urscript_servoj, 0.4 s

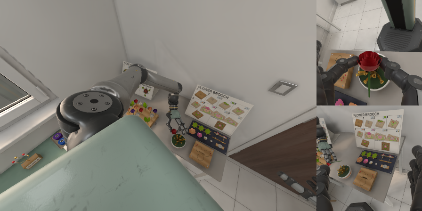R joints -11 49 26 131 -67 4 168, 474 -236 442, 55 71 -44, 68 -69 -24, 126, tips 0 -75 145, 23 74 147, 0 74 147, -23 74 147. L joints 66 45 -103 71 -70 45 33, 394 223 173, -50 -62 -60, -36 78 -51, 29, tips 0 24 145, 23 -80 145, 0 -23 146, -23 -85 142. Torso joints 926. Base. Head 49 52. Camera 103 57 865, 40 47 -79, 76 -65 0
servoj([-0.1843, 0.8520, 0.4563, 2.2905, -1.1675, 0.0723, 2.9372]) # right
rq_move(0) # right
set_thumb([0.000, -0.075, 0.145]) # right
set_index([0.023, 0.074, 0.147]) # right
set_middle([0.000, 0.074, 0.147]) # right
set_ring([-0.023, 0.074, 0.147]) # right
servoj([1.1585, 0.7839, -1.7975, 1.2439, -1.2247, 0.7816, 0.5736]) # left
rq_move(195) # left
set_thumb([0.000, 0.024, 0.145]) # left
set_index([0.023, -0.080, 0.145]) # left
set_middle([0.000, -0.023, 0.146]) # left
set_ring([-0.023, -0.085, 0.142]) # left
set_torso([0.926])
set_base([0.000, 0.000, 0.0000])
set_head([0.8573, 0.9082])

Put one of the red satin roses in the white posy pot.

servoj([-0.1868, 0.8500, 0.4564, 2.2900, -1.1668, 0.0720, 2.9338]) # right
servoj([1.1823, 0.5982, -1.9812, 1.0150, -1.2224, 1.2085, 0.9524]) # left
rq_move(225) # left
set_thumb([0.000, 0.014, 0.141]) # left
set_middle([0.000, -0.007, 0.141]) # left
set_torso([0.927])
set_base([0.000, 0.000, -0.0001])
set_head([0.8547, 0.9060])
